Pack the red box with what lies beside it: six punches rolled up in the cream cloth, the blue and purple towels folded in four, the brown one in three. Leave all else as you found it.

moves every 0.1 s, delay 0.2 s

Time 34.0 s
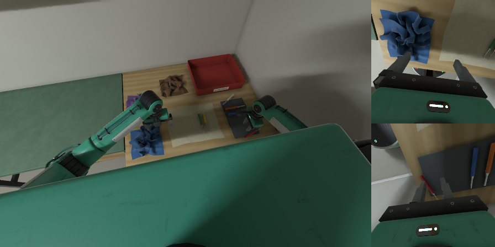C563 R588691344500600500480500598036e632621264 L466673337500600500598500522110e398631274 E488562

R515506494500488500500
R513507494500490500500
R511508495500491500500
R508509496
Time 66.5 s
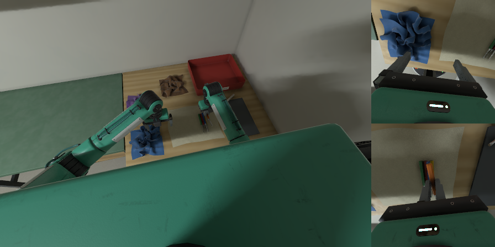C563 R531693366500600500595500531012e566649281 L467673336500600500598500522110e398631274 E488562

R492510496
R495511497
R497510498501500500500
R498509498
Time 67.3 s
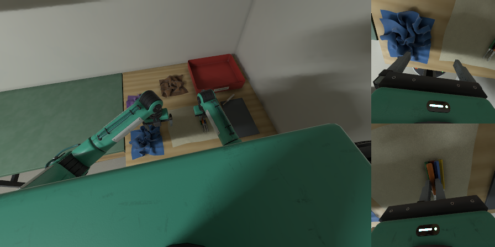C563 R525702364500600500598500522012e561650278 L466673336500600500598500522110e398631274 E488562

hold
hold
R501500499
hold
R501499499
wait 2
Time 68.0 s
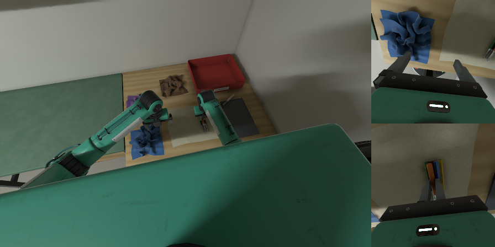C563 R526703364500600500598500522012e562650278 L466673336500600500598500522110e398631274 E488562

R500499499500500500510
R500499499500500500506
hold
hold
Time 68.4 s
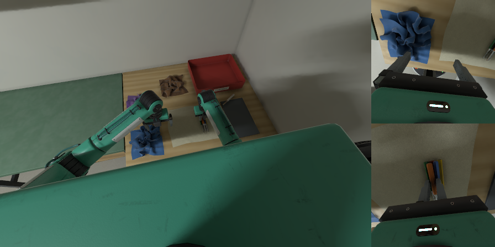C563 R526703364500600500598500522022e562650278 L466673336500600500598500522110e398631274 E488562

hold
hold
hold
hold
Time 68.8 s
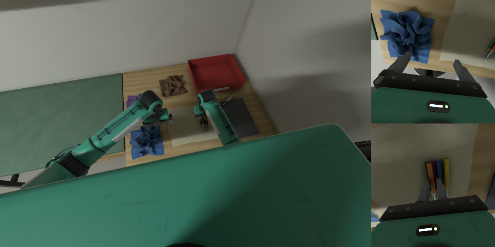C563 R526703364500600500598500522018e562650278 L466673336500600500598500522110e398631274 E488562

R501491500
R503481502
R507475505500501500500
R512474509500504500503
R519475514500509500500
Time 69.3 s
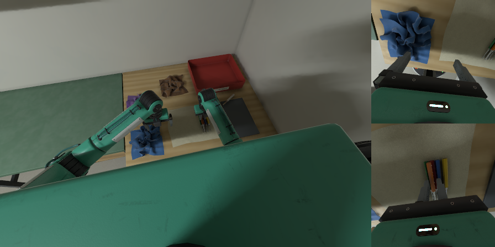C563 R526699364500600500598500522018e562650279 L466673336500600500598500522110e398631274 E488562

R524477519500514500508
R529481523500517500500
R532486526500518500507
R535491527500519500500
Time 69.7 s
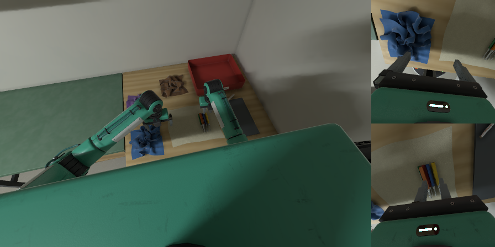C563 R534689370500600500600500510029e563648283 L466673336500600500598500522110e398631274 E488562

R537494529500520500500
R538497530500520500500
R537500529500520500500
R536503528501519499500
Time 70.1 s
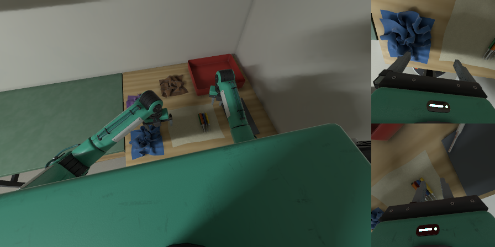C563 R548685382500600500598500482036e564645292 L466673336500600500598500522110e398631273 E488562

R535505527501519499500
R532508525500518500500
R529510523500516500500
R526511520501515499500
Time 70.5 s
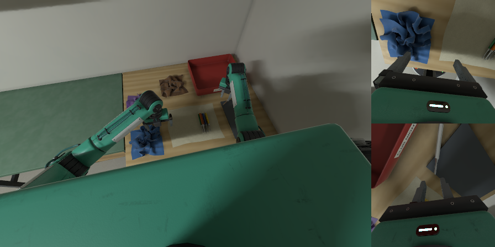C563 R564687395500600500589500454036e566639302 L466673336500600500598500522110e398631273 E488562

R522513517501513499500
R515515512501509500500
R510514507501505500500
R505509502
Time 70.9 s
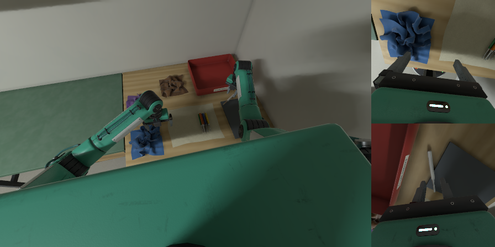C563 R575693404500600499576499435036e568633312 L466673336500600500598500522110e398631273 E488562

hold
hold
hold
R499498499500501500500
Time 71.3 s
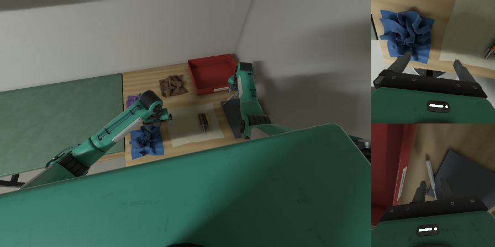C563 R578697407500600500573500432036e569631314 L466673336500600500598500522110e398631273 E488562

hold
R499501499500500500500
R498507498
R497512497
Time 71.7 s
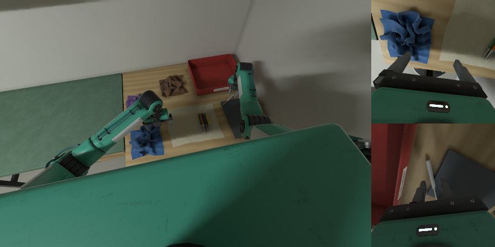C563 R578697407500600500573500431036e569631314 L466673336500600500598500522110e398631273 E488562

R496515497
R496516497
R497513498
R498509498
